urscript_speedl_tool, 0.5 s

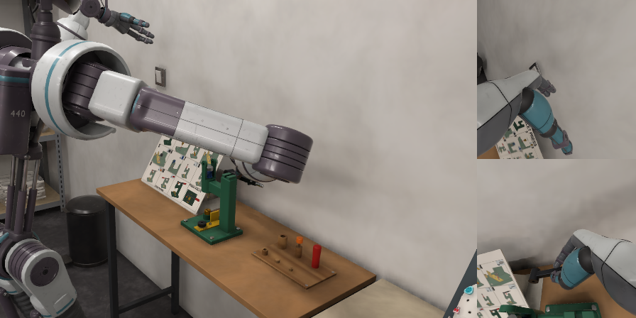R 45 644 1660, -45 65 62, 87 18 45, 0, tips 21 44 152, 24 72 154, 9 56 79. L -364 192 2080, 96 27 -9, 4 -44 -90, 119, tips 21 14 152, 30 -130 154, 6 -130 154. Base. Camera 837, 2 33 94, 100 -5 0

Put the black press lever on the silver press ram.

speedl(in_tool([0.104, -0.147, -0.114, 0.18, -0.08, 0.20]), a=5) # right
rq_move(255) # right
set_thumb([0.000, 0.000, 0.000]) # right
set_index([0.000, 0.000, 0.000]) # right
set_middle([0.000, 0.000, 0.000]) # right
speedl(in_tool([0.000, 0.000, 0.000, 0.00, 0.00, 0.00]), a=5) # left
rq_move(0) # left
set_thumb([0.000, 0.000, 0.000]) # left
set_index([0.000, 0.000, 0.000]) # left
set_middle([0.000, 0.000, 0.000]) # left
set_base([0.000, 0.000, 0.000])
